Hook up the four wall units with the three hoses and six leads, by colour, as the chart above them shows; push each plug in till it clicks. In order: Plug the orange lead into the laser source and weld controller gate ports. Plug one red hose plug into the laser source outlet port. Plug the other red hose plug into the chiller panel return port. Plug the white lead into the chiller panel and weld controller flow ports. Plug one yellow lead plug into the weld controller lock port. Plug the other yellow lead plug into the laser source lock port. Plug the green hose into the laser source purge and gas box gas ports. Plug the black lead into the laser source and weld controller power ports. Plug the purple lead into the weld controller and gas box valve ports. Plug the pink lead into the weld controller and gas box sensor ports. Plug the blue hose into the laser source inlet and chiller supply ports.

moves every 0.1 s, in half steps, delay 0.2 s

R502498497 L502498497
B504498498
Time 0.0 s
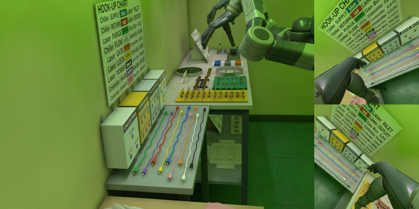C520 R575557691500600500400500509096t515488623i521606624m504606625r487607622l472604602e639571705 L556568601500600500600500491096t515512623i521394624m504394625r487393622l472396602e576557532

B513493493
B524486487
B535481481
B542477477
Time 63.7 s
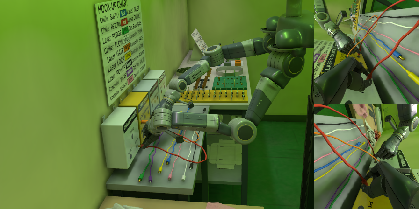C520 R481664610441580508487500401004t514533624i516559625m506545562r490543556l478542551e566598685 L472663570440578518472500404002t516465625i515440626m507455563r490457556l478458551e566638537

hold
R506496499
hold
hold
hold
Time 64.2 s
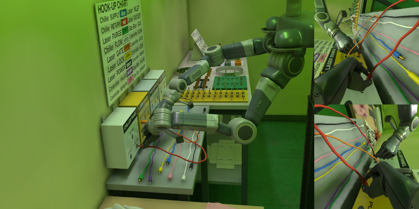C520 R481663610441580508487500401004t514533624i516559625m506545562r490543556l478542551e565598685 L472663570440578518472500404002t516465625i515440626m507455563r490457556l478458551e566638537

R503498502498504499500
R503498502498508499500
R504498501501510498500
R506498499500510497500 Lt500485495
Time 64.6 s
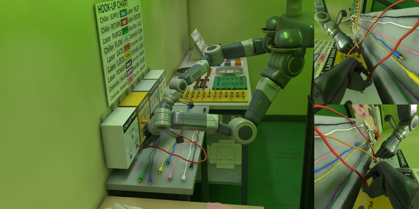C520 R481664610441581508485500401004t514533624i516559625m506545562r490543556l478542551e565597685 L472663570440578518472500404002t516465625i515440626m507455563r490457556l478458551e566638537

R504498501
hold
hold
hold
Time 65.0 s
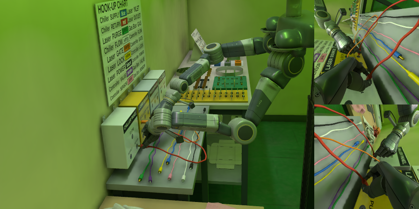C520 R482664610443581511480500402004t514533624i516559625m506545562r490543556l478542551e564595684 L472663570440578518472500404002t514465625i515440626m507455563r490457556l478458551e566638537

R500498503 L500498503
R498498503 L498500503
R496498502 L495498504
R495500504 L494496505
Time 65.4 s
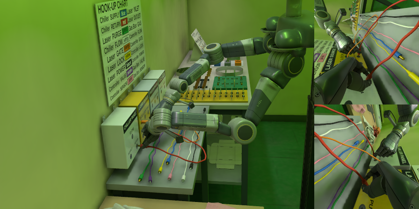C520 R481664611443581511480500402004t514533624i516559625m506545562r490543556l478542551e564595684 L472663570440578518472500404002t514465625i515440626m507455563r490457556l478458551e566638537

R495498504 L493498502
R495498504 L492498501t502483494i503516494
L492498504500500503500t502480493i503519493
Lt502478491i503521492
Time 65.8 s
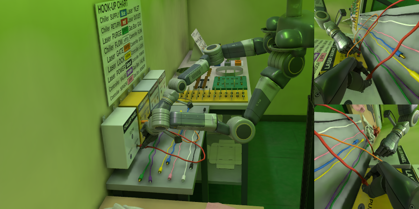C520 R480663611443581511480500402004t514533624i516559625m506545562r490543556l478542551e564596683 L470663571440578518471501404002t515465625i516440626m507455563r490457556l478458551e564637537

Rt503512496i502486495 Lt502475490i504523491
Rt503515496i502484494 Lt502473489i505526490
Rt503517494i502482492 Lt502473488i504528488
Rt503520493i503480491 L498500503
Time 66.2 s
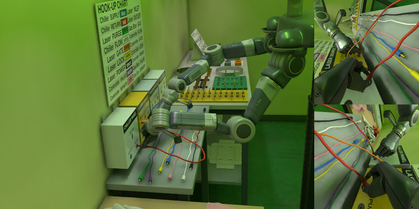C520 R479664611443581511480500402003t514533624i517559625m506545562r490543556l478542551e565597683 L470663571440577518471500404001t516464624i520440626m507455563r490457556l478458551e564637537

Rt503523491i504478490
Rt504524491i504477490
Rt503516495i501484494
Rt504519494i502482493
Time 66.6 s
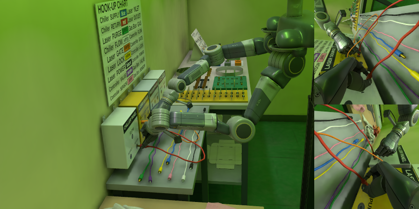C520 R479664612443581511480500402003t514534624i518558625m506545562r490543556l478542551e565597683 L470663571440578519471501404001t516463624i515440626m507455563r490457556l478458551e564637537

Rt504522492i503479491
Rt503519493i501482492
Rt503523491i502478490
Ri503477490 L497498500
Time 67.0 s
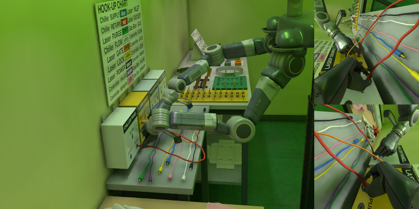C520 R479663612443581511480500402003t515534624i518558625m506545562r490543556l478542551e565597683 L470663571440578519471501404001t516463624i515440626m507455563r490457556l478458551e564637537

Rt504524491 L503498500
L508498499
L511498499
Lt502481493i504521492
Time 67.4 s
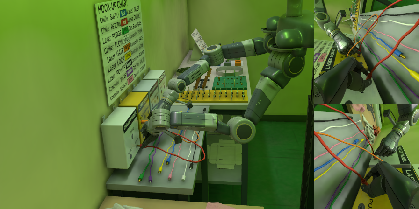C520 R479664611443582511480500402003t514534624i516558625m506545562r490543556l478542551e565597683 L471663571439577519471500404001t515463624i515440626m507455563r490457556l478458551e565637537

Lt501487496i503515495
hold
hold
hold
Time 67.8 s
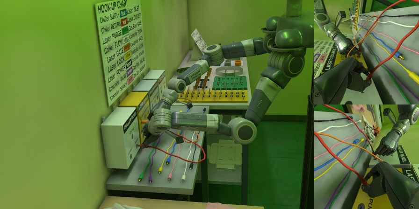C520 R479664611443581511480500402003t514534624i516558625m506545562r490543556l478542551e564597683 L472663570439577518471500404002t514464625i517440626m507455563r490457556l478458551e566638537

hold
L504498501500496497500
L504498501500492497500
L503498502500490497500
